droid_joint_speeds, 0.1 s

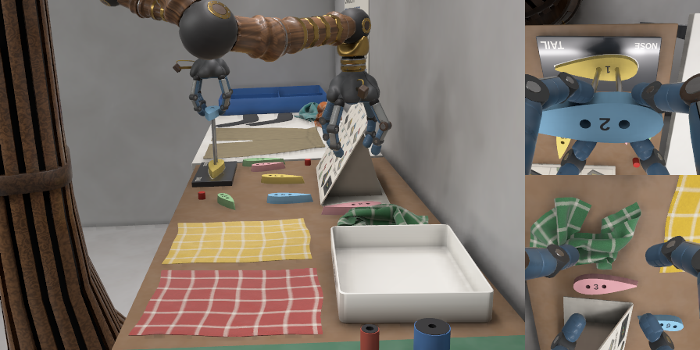R joints 62 45 -88 92 45 -92 -92, 650 -339 210, 0 0 -100, -50 87 0, 100, tips 0 -60 179, 60 0 179, 0 60 179, -60 0 179. L joints 79 69 -122 121 54 -76 -11, 465 342 225, 0 0 -100, -44 90 0, 63, tips 0 41 178, 41 1 178, -2 -41 177, -42 0 178. Torso joints 639. Base. Camera 3 -1629 522, 29 92 -26, 95 -31 -4

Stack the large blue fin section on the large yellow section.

[0.00, 0.00, 0.00, 0.00, 0.00, 0.00, 0.00, 0.49, 0.000, 0.000, 0.000, 0.000, 0.000, 0.000, 0.000, 0.000, 0.000, 0.000, 0.000, 0.000, -0.01, -0.03, -0.03, -0.07, -0.03, 0.04, -0.02, 0.76, 0.000, 0.000, 0.000, 0.000, 0.000, 0.000, 0.000, 0.000, 0.000, 0.000, 0.000, 0.000, 0.000, 0.000, 0.000, 0.00]
